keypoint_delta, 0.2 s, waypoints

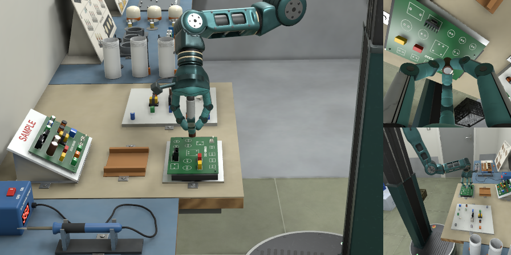R -14 673 1415, 0 100 1, 1 -1 100, 13, tips 0 -14 152, 13 7 152, -13 8 152. Base. Camera 749, -1 43 90, 100 2 0

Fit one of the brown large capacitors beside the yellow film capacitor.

R492501442499499509498500485t500511494i486492492m513493493 B500500500
